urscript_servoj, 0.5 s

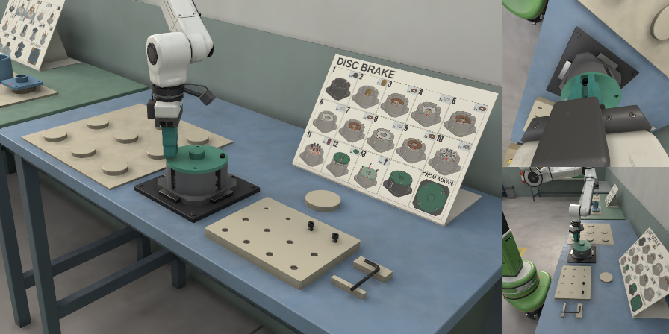R joints -21 101 135 122 -75 -46 125, 607 -111 99, 0 0 -100, 73 68 0, 12. Torso joints 565. Base. Camera -156 -1061 641, 66 61 -43, 69 -73 3
servoj([-0.3736, 1.7659, 2.3484, 2.1225, -1.3014, -0.8115, 2.1879])
rq_move(223)
set_torso([0.565])
set_base([0.000, 0.000, 0.0000])

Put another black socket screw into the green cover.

servoj([-0.3736, 1.7655, 2.3490, 2.1215, -1.3015, -0.8108, 2.1886])
rq_move(182)
set_base([0.000, 0.000, -0.0001])
